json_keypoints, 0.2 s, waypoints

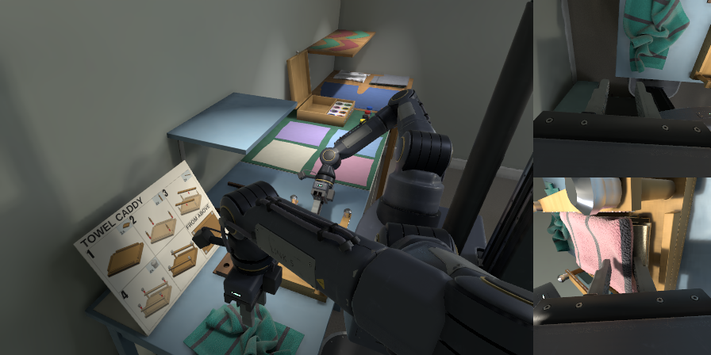R 331 -197 70, 0 74 -67, 0 -67 -74, 31. L 294 330 283, 0 0 -100, -1 -100 0, 37. Base. Camera 125 654 794, 34 -77 -54, -91 -41 0
{"right": {"points": [331.8, -286.5, 150.1, 331.4, -180.2, 88.8, 331.5, -214.4, 50.8]}, "left": {"points": [293.9, 330.5, 402.7, 293.7, 301.8, 282.7, 294.3, 358.8, 282.7]}, "base": [0.0, 0.0, 0.000]}

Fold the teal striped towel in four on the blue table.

{"right": {"points": [331.5, -293.5, 158.7, 331.1, -186.4, 98.2, 331.3, -222.4, 58.4]}}
